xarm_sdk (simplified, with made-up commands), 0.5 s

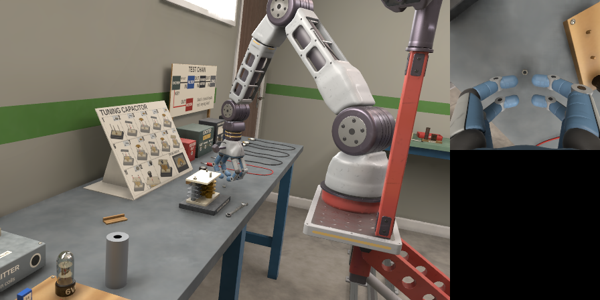R 666 -226 28, 0 0 -100, 90 -44 0, 20, tips 18 -18 130, 18 18 131, -18 18 130, -18 -18 131. Base. Camera 281 1070 442, 29 -93 -22, -94 -32 9
arm.set_servo_cartesian([665.5, -226.1, 27.5, 179.8, 0.1, 63.8])
arm.set_gripper_position(132)
arm.move_thumb(18.0, -17.5, 130.3)
arm.move_index(18.4, 18.0, 130.8)
arm.move_middle(-18.4, 17.8, 130.2)
arm.move_ring(-18.4, -17.9, 130.6)
base.move(0.0, 0.0, 0.0)

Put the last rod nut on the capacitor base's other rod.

arm.set_servo_cartesian([669.8, -227.8, 1.6, 179.6, 0.2, 80.1])
arm.set_gripper_position(133)
arm.move_thumb(18.0, -17.6, 130.2)
arm.move_index(18.4, 18.1, 130.8)
arm.move_middle(-18.4, 17.9, 130.2)
arm.move_ring(-18.4, -18.0, 130.5)
base.move(0.0, -0.1, 0.0)
